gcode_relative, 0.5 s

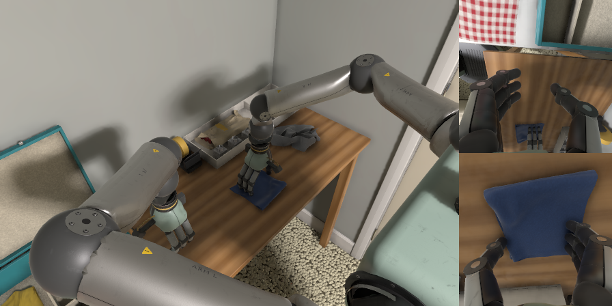R 594 -187 18, -1 2 -100, 0 100 2, 99, tips 0 -59 145, 23 57 147, 0 58 147, -23 60 147. L 560 194 134, 7 0 -100, 100 2 7, 49, tips 0 34 145, 23 -33 147, 0 -32 147, -23 -33 147. Base. Camera 96 406 886, 53 -49 -69, -70 -72 -3

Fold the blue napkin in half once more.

T1 G91 G1 X-0.9 Y0.6 Z6.4 A0.0 B0.0 C0.0 S98.9
T1 M100 (index) 0.0 0.1 -0.1
T1 M100 (ring) 0.0 -3.0 0.7
T2 G91 G1 X0.0 Y0.0 Z0.0 A0.0 B0.0 C0.0 S49.4
